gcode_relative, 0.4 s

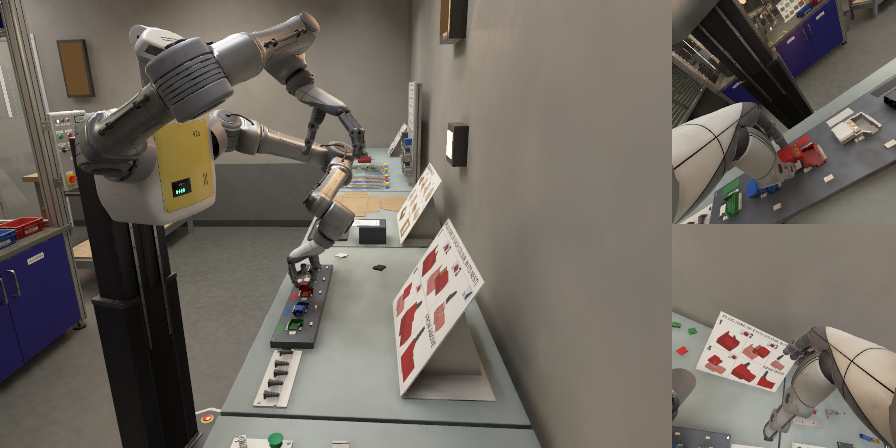R 541 -24 1334, 0 0 -100, 100 0 0, 104, tips 9 -10 133, 25 112 135, 7 113 135, -11 113 131. L 388 124 918, 0 0 -100, 97 25 0, 10, tips 16 -33 134, 18 -70 135, 7 -48 68, -11 -47 60. Base. Camera 878 -980 1475, -31 90 -30, 95 32 -3

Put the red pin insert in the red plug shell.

T2 G91 G1 X0.1 Y-0.4 Z-12.7 A0.5 B0.1 C0.0 S0.0
